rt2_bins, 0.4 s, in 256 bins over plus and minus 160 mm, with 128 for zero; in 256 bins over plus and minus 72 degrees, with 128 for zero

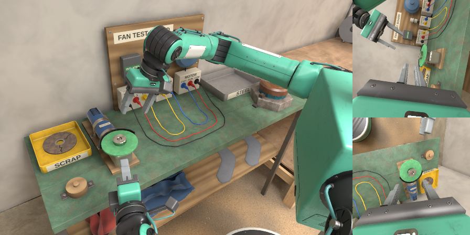R 608 16 232, 34 15 -93, 54 77 33, 62. L 566 166 156, 57 -82 0, 0 0 -100, 18. Camera 328 533 656, 23 -76 -61, -94 -33 6

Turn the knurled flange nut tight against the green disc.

1 128 128 128 128 128 128 111 128 128 128 128 128 128 214
